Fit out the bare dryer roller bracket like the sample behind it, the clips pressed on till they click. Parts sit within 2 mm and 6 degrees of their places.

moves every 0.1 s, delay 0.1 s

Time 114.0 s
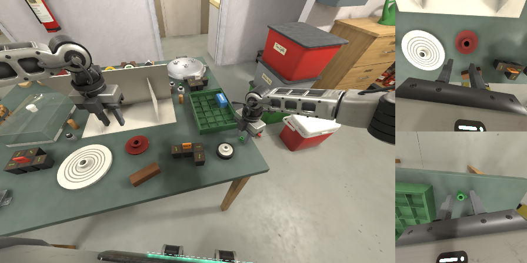C551 R549628345500600500552500415039e591544294 L433590331500600500600500506038e384527279

R500500500500500500461
hold
hold
hold
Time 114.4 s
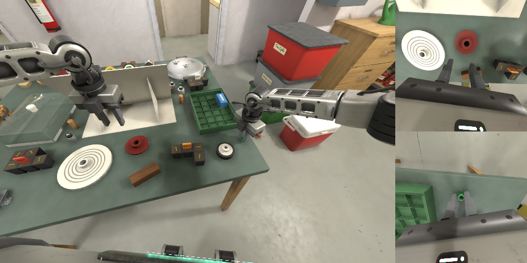C551 R549628345500600500553500415016e591545294 L433590331500600500600500506038e384527279

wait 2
R500487500 L513502500500500500512
R500472500e507483499 L528504499
R500459501e509475499 L542506499
R502452499 L550507499
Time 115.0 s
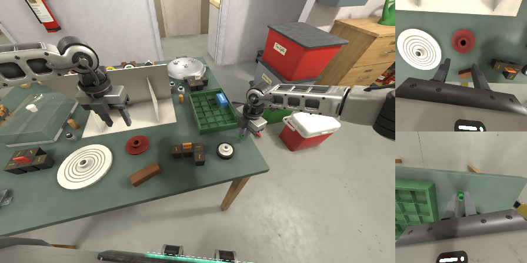C551 R549623345500600500553500415015e592541294 L438591331500600500600500506050e386527282

R508451495 L554508499
R517455491 L555507499e534501531
R530468484 L554508498
R540480478 L553508498
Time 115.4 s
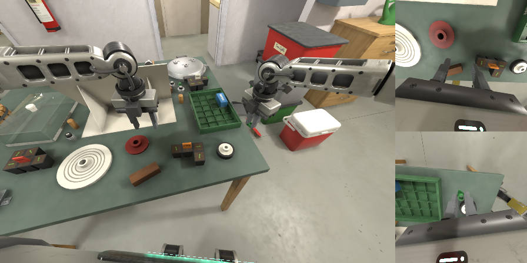C551 R552602343500600500552500415015e599530291 L461593331500600500600500506050e399529295

R545488475 L554508499
R545489475 L554507499
R545490475 L554507499e545504518
R545490475 L554507499e548504515
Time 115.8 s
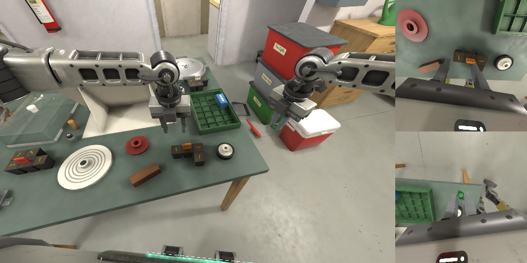C551 R570596333500600500552500415015e614527277 L484598330499600499600501506050e417532306

R545490476 L554507499e548505511
R543491477 L553508498e549506507
R536493480 L553508499
R526495486500500500500 L552509499
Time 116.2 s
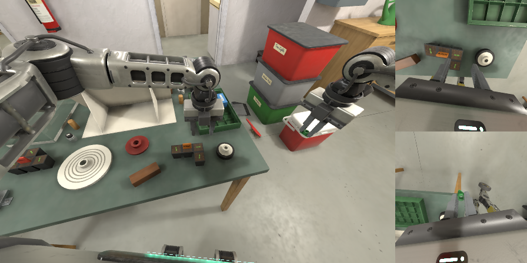C551 R590592323500600500553500415015e624526261 L507601330499600499600501506050e439534312

R514497493 L545517499
L536524500
L520525500
L506521500
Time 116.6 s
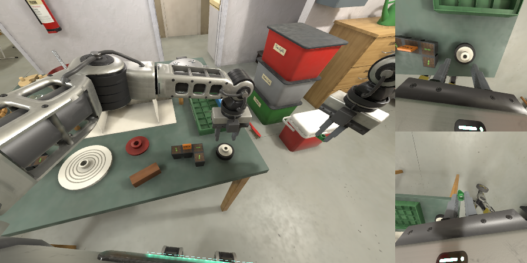C551 R597591319500600500553500415015e627527254 L527608329499600499600501506050e459539310

L500511501
L499504501
hold
hold
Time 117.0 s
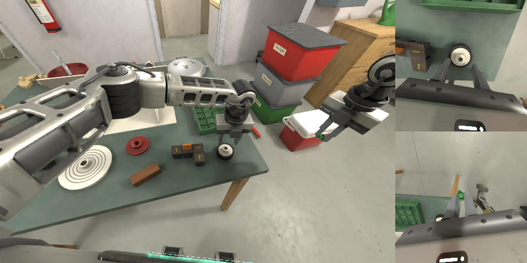C551 R597591319500600500553500415015e627527254 L529614329500600500600500505050e462543309

hold
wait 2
L500511499
L499522499
L499526499
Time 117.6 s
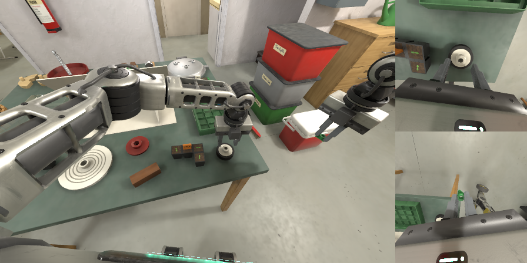C551 R597591319500600500552500415015e627527254 L528617329500600500600500506050e462543309

L500521500
L500513499
hold
hold
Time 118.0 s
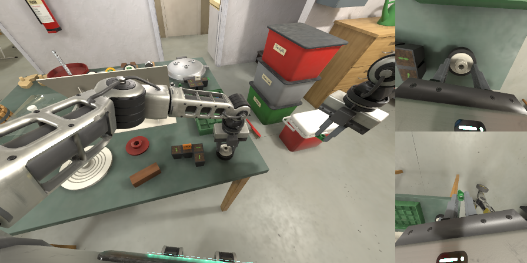C551 R597591319500600500553500415015e627527254 L528625329500600500600500505050e463548308

L500500500500500500460
L500500500500500500460
L501500500500500500468
hold
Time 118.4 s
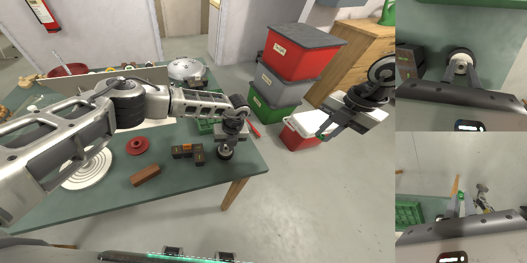C551 R597591319500600500553500415015e627527254 L528625329500600500600500505025e463548308

hold
hold
L500487500
L500473500
L500459500
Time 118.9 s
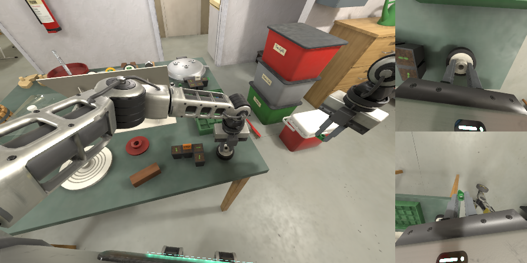C551 R597591319500600500552500415015e627527254 L528623329500600500600500505025e463547308

L498453500
L491451500
L481456500
L467469500
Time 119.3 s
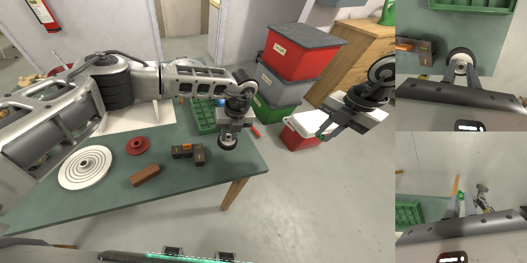C551 R597591319500600500552500415015e627527254 L527604329500600500600500505025e458537311

L455483500
L449491500
L449494500
L449495500
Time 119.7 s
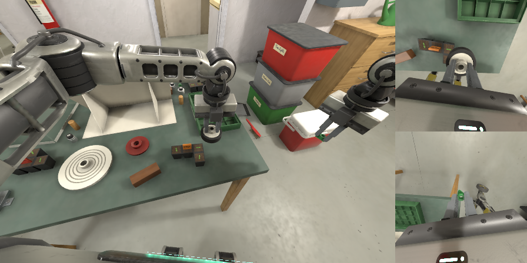C551 R597591319500600500552500415015e627527254 L509594329500600500600500506025e440531312

L449495500
L449494499
L451494499
L460496499
